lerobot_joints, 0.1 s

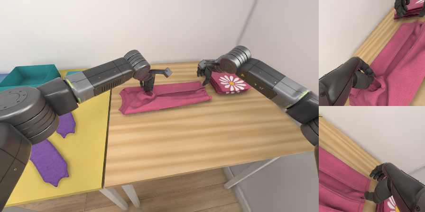R joints 82 53 -66 84 -126 57 -146, 678 -336 73, 17 0 -98, 98 0 17, 47, tips 15 16 124, 21 78 126, 4 78 125, -12 79 122, -28 80 109. L joints 96 2 -89 59 63 -58 42, 668 -78 41, 1 -1 -100, -93 37 -1, 0, tips 10 -49 121, 18 -54 125, 3 -58 125, -12 -51 122, -27 -53 109. Torso joints 176. Base. Camera 166 -18 476, 66 -14 -73, -18 -98 3
{"right_j1.pos": 82.0, "right_j2.pos": 52.7, "right_j3.pos": -65.7, "right_j4.pos": 83.9, "right_j5.pos": -126.2, "right_j6.pos": 57.5, "right_j7.pos": -146.3, "right_grip.pos": 49, "right_thumb_x.pos": 14.8, "right_thumb_y.pos": 16.0, "right_thumb_z.pos": 124.4, "right_index_x.pos": 21.2, "right_index_y.pos": 77.6, "right_index_z.pos": 125.5, "right_middle_x.pos": 3.6, "right_middle_y.pos": 77.9, "right_middle_z.pos": 125.2, "right_ring_x.pos": -12.3, "right_ring_y.pos": 78.5, "right_ring_z.pos": 121.8, "right_little_x.pos": -27.9, "right_little_y.pos": 79.7, "right_little_z.pos": 109.2, "left_j1.pos": 96.2, "left_j2.pos": 2.4, "left_j3.pos": -89.3, "left_j4.pos": 58.5, "left_j5.pos": 62.7, "left_j6.pos": -58.2, "left_j7.pos": 41.6, "left_grip.pos": 0, "left_thumb_x.pos": 10.3, "left_thumb_y.pos": -48.7, "left_thumb_z.pos": 120.6, "left_index_x.pos": 17.9, "left_index_y.pos": -54.3, "left_index_z.pos": 124.6, "left_middle_x.pos": 3.4, "left_middle_y.pos": -57.9, "left_middle_z.pos": 125.3, "left_ring_x.pos": -12.4, "left_ring_y.pos": -51.0, "left_ring_z.pos": 121.5, "left_little_x.pos": -27.1, "left_little_y.pos": -53.4, "left_little_z.pos": 109.1, "t1.pos": 176.3, "forward.pos": 0.0, "left.pos": 0.0, "turn_left.pos": 0.0}

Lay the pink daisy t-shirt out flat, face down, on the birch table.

{"right_j1.pos": 82.0, "right_j2.pos": 52.7, "right_j3.pos": -65.7, "right_j4.pos": 83.9, "right_j5.pos": -126.2, "right_j6.pos": 57.5, "right_j7.pos": -146.3, "right_grip.pos": 49, "right_thumb_x.pos": 14.8, "right_thumb_y.pos": 16.0, "right_thumb_z.pos": 124.4, "right_index_x.pos": 21.1, "right_index_y.pos": 77.7, "right_index_z.pos": 125.5, "right_middle_x.pos": 3.7, "right_middle_y.pos": 78.0, "right_middle_z.pos": 125.1, "right_ring_x.pos": -12.3, "right_ring_y.pos": 78.6, "right_ring_z.pos": 121.8, "right_little_x.pos": -27.8, "right_little_y.pos": 79.9, "right_little_z.pos": 109.1, "left_j1.pos": 96.3, "left_j2.pos": 1.3, "left_j3.pos": -88.1, "left_j4.pos": 54.4, "left_j5.pos": 65.7, "left_j6.pos": -58.6, "left_j7.pos": 36.7, "left_grip.pos": 0, "left_thumb_x.pos": 19.3, "left_thumb_y.pos": -71.5, "left_thumb_z.pos": 107.3, "left_index_x.pos": 19.5, "left_index_y.pos": -37.8, "left_index_z.pos": 117.5, "left_middle_x.pos": 4.5, "left_middle_y.pos": -48.4, "left_middle_z.pos": 120.6, "left_ring_x.pos": -12.4, "left_ring_y.pos": -50.9, "left_ring_z.pos": 121.5, "left_little_x.pos": -27.5, "left_little_y.pos": -53.8, "left_little_z.pos": 109.1, "t1.pos": 176.3, "forward.pos": 0.0, "left.pos": 0.0, "turn_left.pos": 0.0}
